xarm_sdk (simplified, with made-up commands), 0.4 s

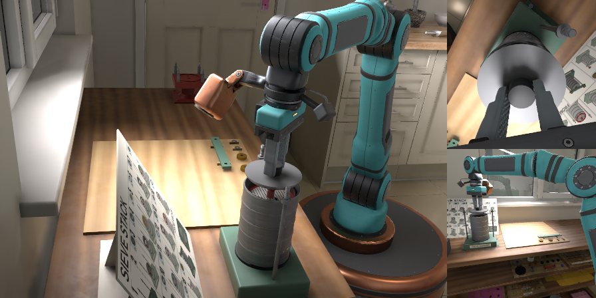R 698 436 246, 0 0 -100, 80 61 0, 29. Camera 1098 1099 647, -37 -82 -44, -93 37 7
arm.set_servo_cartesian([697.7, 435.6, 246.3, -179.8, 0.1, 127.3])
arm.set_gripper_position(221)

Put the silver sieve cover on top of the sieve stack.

arm.set_servo_cartesian([697.7, 434.8, 232.6, -179.9, 0.1, 127.3])
arm.set_gripper_position(151)
